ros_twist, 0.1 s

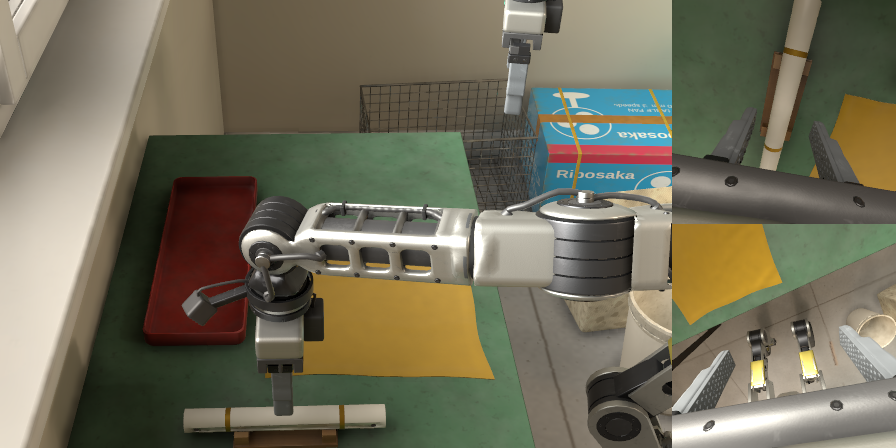R 394 -86 1049, 0 0 -100, 0 -100 0, 110. L 618 308 863, 0 0 -100, 19 -98 0, 56. Base. Camera 440 992 1631, 14 -78 -61, -99 -17 0

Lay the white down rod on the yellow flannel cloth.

right_twist: {linear: {x: 0.000, y: 0.000, z: 0.000}, angular: {x: 0.00, y: 0.00, z: 0.00}}
right_gripper: {position: 0.110}
left_twist: {linear: {x: -0.002, y: 0.003, z: -0.103}, angular: {x: -0.09, y: -0.01, z: 0.08}}
left_gripper: {position: 0.056}
cmd_vel: {linear: {x: 0.000, y: 0.000}, angular: {z: 0.00}}
